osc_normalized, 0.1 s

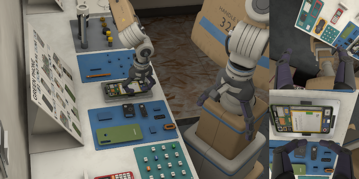R 191 -328 38, -2 -4 -100, -87 50 0, 30, tips 0 -26 130, 0 21 130. L 385 136 417, 0 0 -100, 0 -100 0, 126, tips 0 75 146, 0 -74 147. Base. Camera 1002 403 1096, -53 -49 -69, -72 69 6

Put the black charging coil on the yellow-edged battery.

[0.015, 0.170, 0.003, -0.038, 0.028, -0.001, 0.28, 0.000, 0.000, 0.000, 0.000, 0.000, 0.000, 0.000, 0.000, 0.000, 0.000, 0.000, 0.000, -1.00, 0.000, 0.000, 0.000, 0.000, 0.000, 0.000, 0.000, 0.000, 0.000]
